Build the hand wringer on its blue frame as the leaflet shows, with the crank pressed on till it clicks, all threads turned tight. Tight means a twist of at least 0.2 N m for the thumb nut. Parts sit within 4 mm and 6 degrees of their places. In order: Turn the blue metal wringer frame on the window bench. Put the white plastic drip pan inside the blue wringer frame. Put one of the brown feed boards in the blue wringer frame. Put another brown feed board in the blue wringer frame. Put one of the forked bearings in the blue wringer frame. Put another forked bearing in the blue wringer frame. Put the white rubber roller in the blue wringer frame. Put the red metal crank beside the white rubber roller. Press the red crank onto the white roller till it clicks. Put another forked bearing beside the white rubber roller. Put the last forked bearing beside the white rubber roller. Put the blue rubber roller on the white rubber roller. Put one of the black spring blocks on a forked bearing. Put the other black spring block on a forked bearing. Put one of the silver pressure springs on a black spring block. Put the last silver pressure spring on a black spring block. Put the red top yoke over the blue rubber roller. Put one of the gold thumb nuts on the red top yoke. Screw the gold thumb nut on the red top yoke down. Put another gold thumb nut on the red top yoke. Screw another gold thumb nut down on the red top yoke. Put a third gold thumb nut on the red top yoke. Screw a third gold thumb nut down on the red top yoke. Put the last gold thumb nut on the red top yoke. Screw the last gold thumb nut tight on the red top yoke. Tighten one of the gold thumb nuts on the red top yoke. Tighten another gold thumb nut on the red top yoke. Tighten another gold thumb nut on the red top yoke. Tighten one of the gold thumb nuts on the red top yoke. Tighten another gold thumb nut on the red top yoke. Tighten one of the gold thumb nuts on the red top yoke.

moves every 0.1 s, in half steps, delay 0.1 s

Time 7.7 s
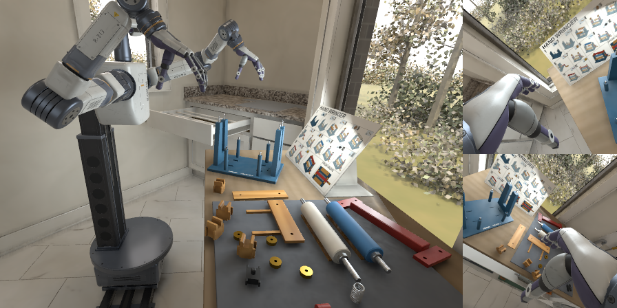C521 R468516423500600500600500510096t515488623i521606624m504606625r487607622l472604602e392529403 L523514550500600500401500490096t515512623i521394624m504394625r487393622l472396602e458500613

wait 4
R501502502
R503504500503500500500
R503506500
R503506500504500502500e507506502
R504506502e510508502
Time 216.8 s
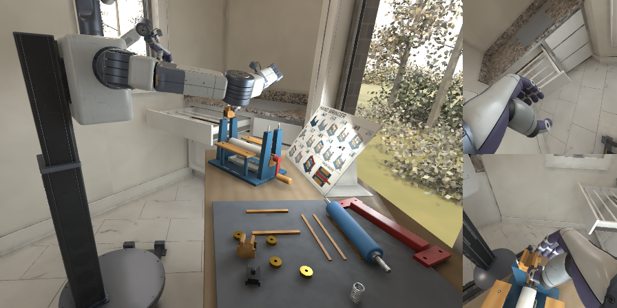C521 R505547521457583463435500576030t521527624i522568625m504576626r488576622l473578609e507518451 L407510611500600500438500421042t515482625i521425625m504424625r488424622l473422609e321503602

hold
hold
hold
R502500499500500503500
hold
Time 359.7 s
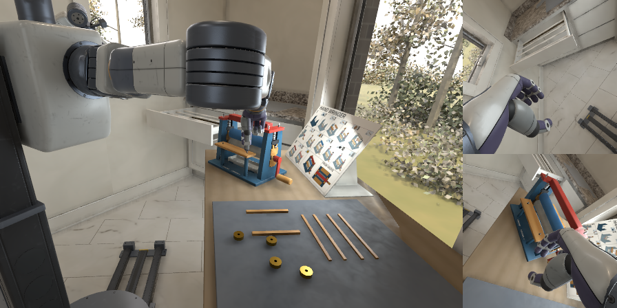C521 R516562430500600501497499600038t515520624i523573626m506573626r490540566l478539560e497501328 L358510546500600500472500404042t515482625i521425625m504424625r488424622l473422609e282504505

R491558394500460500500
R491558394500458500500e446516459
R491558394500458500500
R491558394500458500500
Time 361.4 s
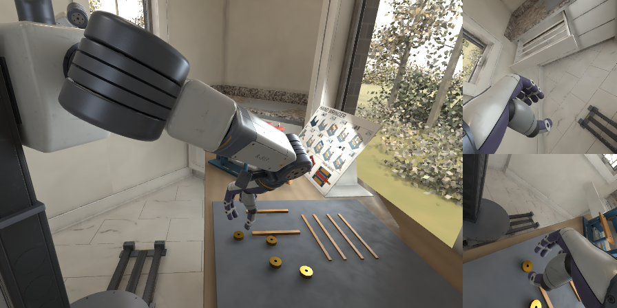C521 R511590378500600500435500576038t515520624i523573626m506573626r490540566l478539560e477506314 L358510546500600500472500404042t515482625i521425625m504424625r488424622l473422609e282504505

R500538503
R500544503500494500500e515520509 Le500498500
R498542501
R500536500
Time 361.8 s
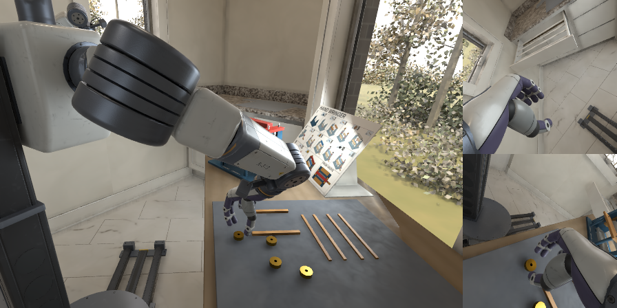C521 R511597378499600500432500574038t515520624i523573626m506573626r490540566l478539560e480509316 L359510546499600500472500404042t515482625i521425625m504424625r488424622l473422609e282504505

R499526498
R500512500
hold
hold
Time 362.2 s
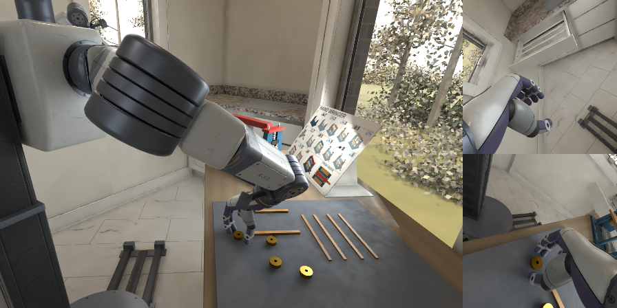C521 R511601378499600500432500573038t515520624i523573626m506573626r490540566l478539560e481510316 L358510546500600500472500404042t515482625i521425625m504424625r488424622l473422609e282504505

hold
Rt500505500i500494500m500494500
hold
Rt500505500i500494500m500494500
Rt500504500i500494500m500494500
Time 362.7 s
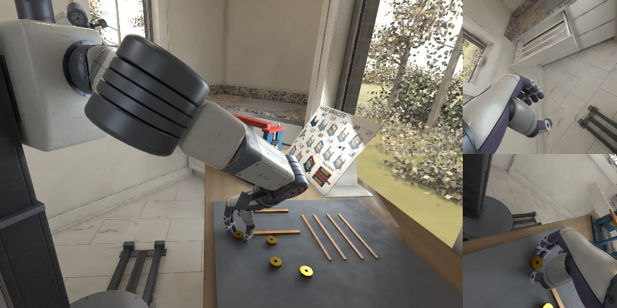C521 R511601378500600500432500573028t515525624i523568626m506567626r490540566l478539560e481510316 L358510546500600500472500404042t515482625i521425625m504424625r488424622l473422609e282504505

Rt500504500i500494500m500494500
Rt500504500i500494500m500494500
Rt499500500i500499500m500494500
Rt500502499i500497499m500499499
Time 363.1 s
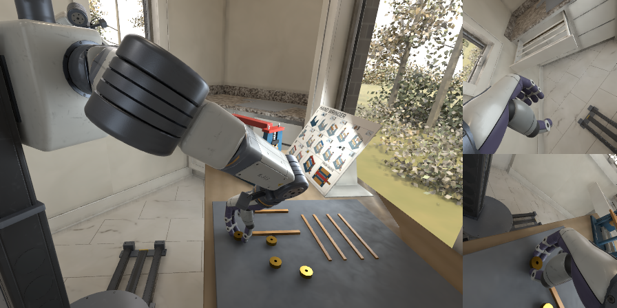C521 R511601378500600500432500573021t515526625i524563626m506561626r490540566l478539560e481510316 L358510546500600500472500404042t515482625i521425625m504424625r488424622l473422609e282504505

Rt501508498i500495498m500498498r500500499l501500499
Rt501514496i499493498m500496497r500500497l501500497
R500494500t501515496m500494498
R500480500i499493498r500500497l501500497
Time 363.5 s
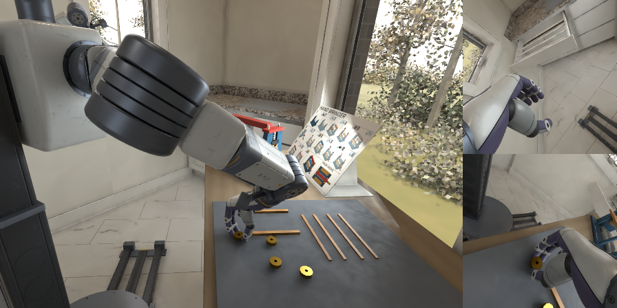C521 R511601378499600500432500573018t515528624i524562626m506561625r490540564l479539558e481510316 L359510546500600500472500404042t515482625i521425625m504424625r488424622l473422609e282504505

R500466500i499492498r500500497l501500497
R500456500t502513497r500500497
R500454500m500494497r500500497l500500498
R500458500t502514496i498492497r500500497l500500498
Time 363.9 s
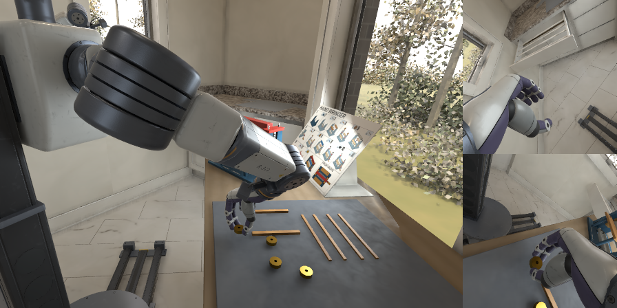C521 R511594378500600500432500573018t515528624i524562626m506561625r490540561l479539555e479507315 L358510546500600500472500404042t515482625i521425625m504424625r488424622l473422609e282504505

R500470500t502515496i498491497l500500498
R500486500500498500500r500501497l500501498
hold
hold
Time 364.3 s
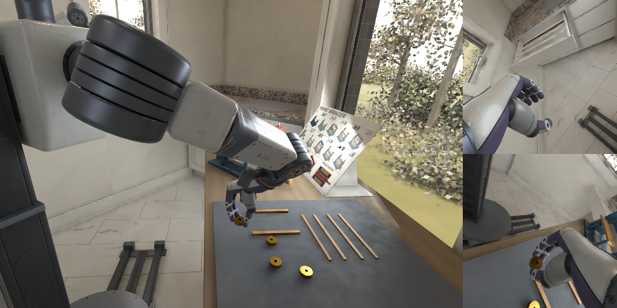C521 R511590378500600500432500573018t515528624i524562626m507560625r490541557l479540552e478506314 L358510546500600500472500404042t515482625i521425625m504424625r488424622l473422609e282504505

R497492521500504500500
R494480546500506500500r499501499l500501499
R490468576500510500500
R489460594500512500500
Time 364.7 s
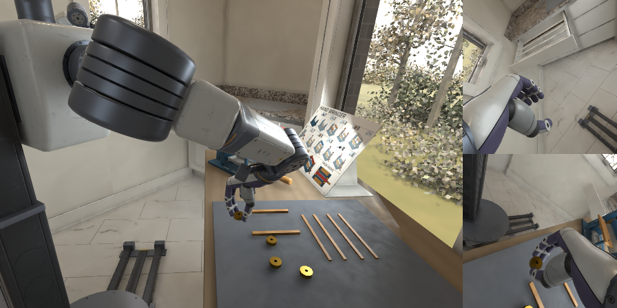C521 R510587385500600500434500575018t515528624i524562626m507560625r490542556l478541551e480506315 L358510546500600500472500404042t515482625i521425625m504424625r488424622l473422609e282504505

R487456607500514500500r500502499l500501500
R486454610501514502500
R486454610501514502500e549506532
R488454611501514502500
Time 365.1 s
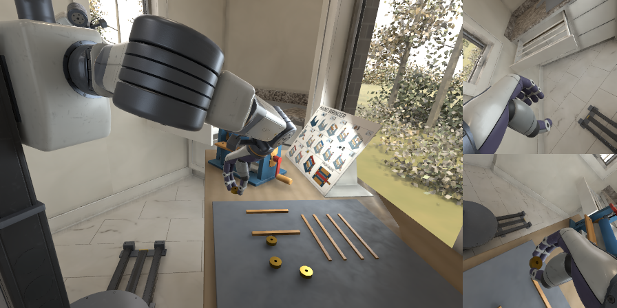C521 R508579406499600500441500581018t515528624i524562626m507560625r490543556l478542551e488505321 L358510546499600500472500404042t515482625i521425625m504424625r488424622l473422609e282504505

R488454611500514500500
R488454611500514500500
R486454610502514499500
R488454611503516500500
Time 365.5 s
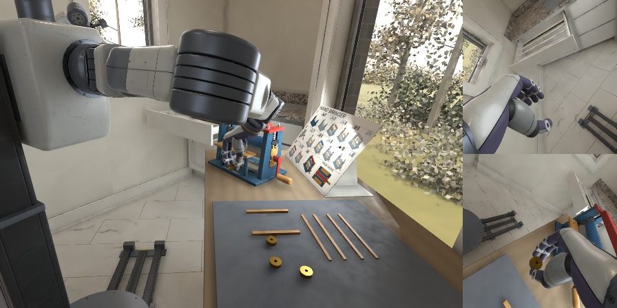C521 R506570427499600500449500586018t515528624i524562626m507560625r490543556l478542551e500506331 L358510546499600500472500404042t515482625i521425625m504424625r488424622l473422609e282503505

R486454610501516502500
R486454610501514502500
R486454610500514500500
R488454611500514500500
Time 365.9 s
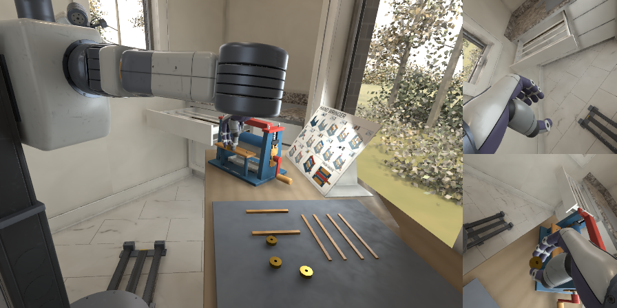C521 R503561447499600500457499590018t515528624i524562626m507560625r490543556l478542551e512506346 L359510546499600500472500404042t515482625i521425625m504424625r488424622l473422609e282503505

R488454611500516500500
R488454611501514502500
R486452610503514500500
R486452610500514500500
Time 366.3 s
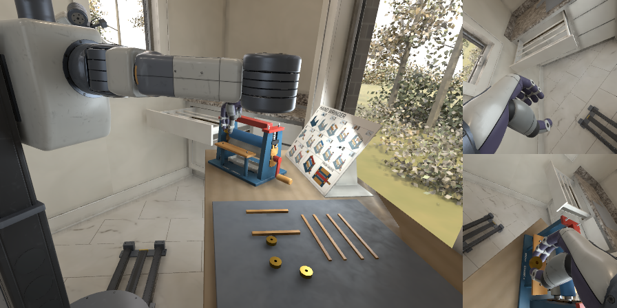C521 R501552468498600500466499594018t515528624i524562626m507560625r490543556l478542551e520507365 L358510546499600500472500404042t515482625i521425625m504424625r488424622l473422609e282503505

R486454610500516500500
R486454610500514500500t503515496m499495498
R488456608503514500500e508482610
R488454608502514499500e502474607
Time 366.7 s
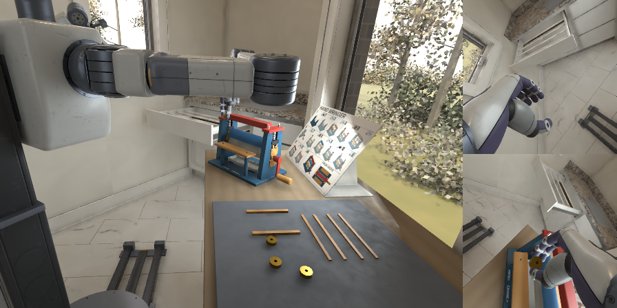C521 R498544489498600500475499597018t516528624i524562626m506560625r490543556l478542551e524506387 L359510546499600500472500404042t515482625i521425625m504424625r488424622l473422609e282504505

R488454608502514499500
R487458607500514500500
R490490586500512500500
R494524562500508500500
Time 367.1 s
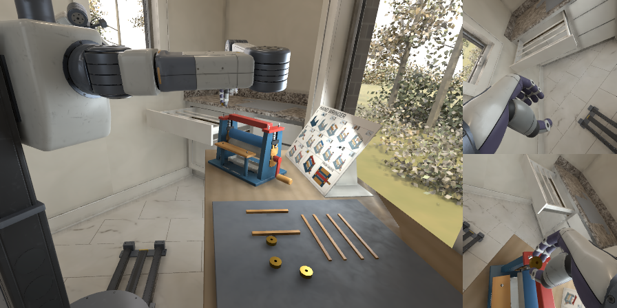C521 R496537509498600500483499599018t516528624i524562626m506560625r490543556l478542551e522502407 L358510546499600500472500404042t515482625i521425625m504424625r488424622l473422609e282504505

R497548531
R499546511503502500500
R500530500
hold
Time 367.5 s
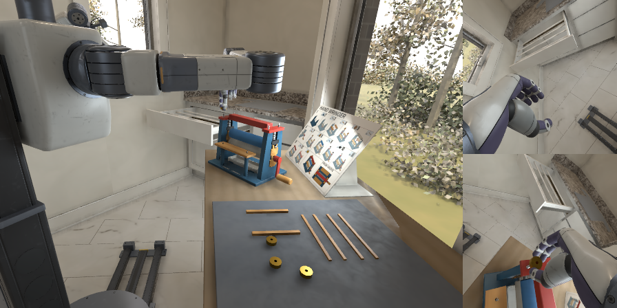C521 R496545513498600501485499599018t516528624i524562626m506560625r490543556l478542551e522505410 L359510546499600500472500404042t515482625i521425625m504424625r488424622l473422609e282504505

R500502500
hold
hold
hold
hold
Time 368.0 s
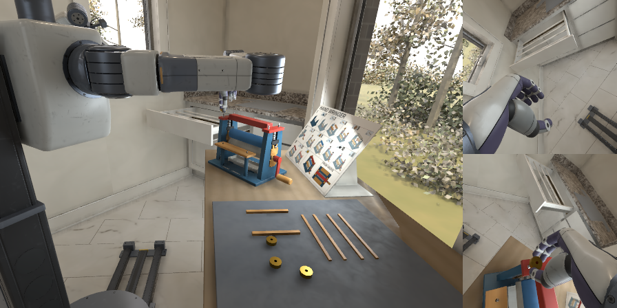C521 R496545513498600501485498599018t516528624i524562626m506560625r490543556l478542551e522505409 L359510546500600500472500404042t515482625i521425625m504424625r488424622l473422609e282504505

hold
R500502497
R502504499498500501500
R502508499
R502512499
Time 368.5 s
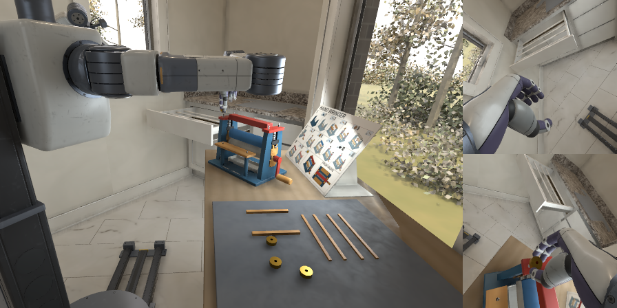C521 R496546513498600501485499599018t516528624i524562626m506560625r490543556l478542551e522505409 L358510546500600500472500404042t515482625i521425625m504424625r488424622l473422609e282504505

R502514499
R500514500
R500514500t501515496m500496499
R500514500
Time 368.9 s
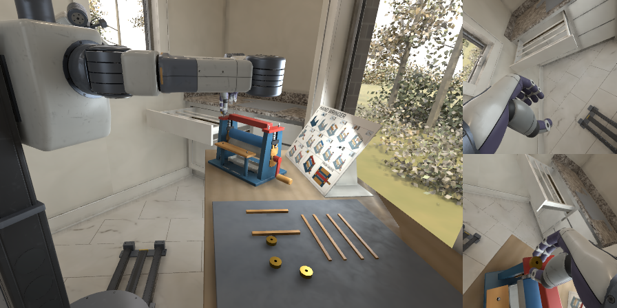C521 R496549513498600501485499599018t516528624i524562626m506560625r490543556l478542551e522506409 L358510546500600500472500404042t515482625i521425625m504424625r488424622l473422609e282504505

hold
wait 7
R502500499t501507498i499495498m500498499
Rt499500500i500499500m500499500
Rt500498500i500502500m500502500
